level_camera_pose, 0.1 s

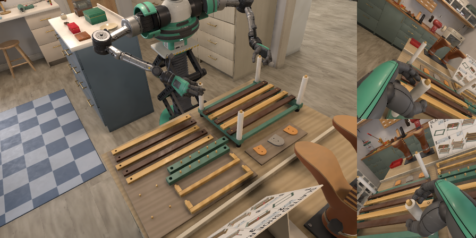R 34 660 997, 83 49 26, 30 1 -96, 42, tips 15 18 124, 24 75 125, 7 75 125, -10 40 66, -22 39 60. L 377 666 1215, -49 32 -81, -85 0 52, 41, tips 15 -19 124, 24 -75 125, 6 -75 125, -10 -40 66, -21 -39 60. Base. Camera 839, -7 65 76, 99 11 0
R508665499583549526530501404042t500500500i500500500m500500500r500500500l500500500 L594666554451532419415500552041t500500500i500500500m500500500r500500500l500500500 B500500500

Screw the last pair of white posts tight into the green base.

R508665499586542530532502405042 L594667554460526412409500541041i500500501
